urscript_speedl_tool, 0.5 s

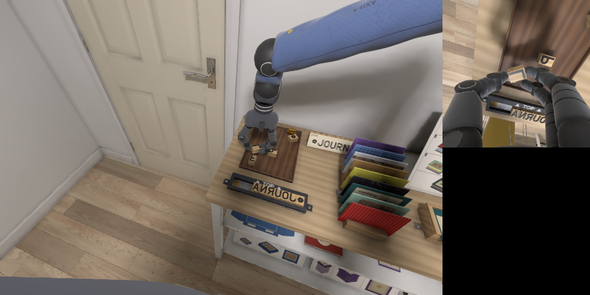R 133 589 551, -1 100 0, 99 1 -11, 28, tips 0 -27 176, 15 26 178, -15 21 177. Base. Camera 665, 0 73 68, 100 0 0

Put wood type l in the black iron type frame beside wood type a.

speedl(in_tool([-0.099, -0.013, 0.000, -0.01, 0.00, 1.37]), a=5)
rq_move(234)
set_thumb([0.000, 0.000, 0.000])
set_index([0.000, 0.000, 0.000])
set_middle([0.000, 0.000, 0.000])
set_base([0.000, 0.000, 0.000])
